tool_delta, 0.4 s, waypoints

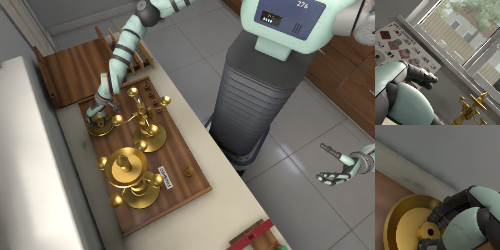R -342 795 448, 5 99 -16, -95 0 -31, 21, tips 13 21 104, 20 55 105, 5 55 105. L 395 581 216, -92 -9 37, 37 9 93, 81, tips 13 10 103, 18 -89 104, 3 -89 105. Camera 829, 2 87 49, 100 -2 0

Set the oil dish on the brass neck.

R516490431500500500485t501515496i499493498m500494497 L500500500
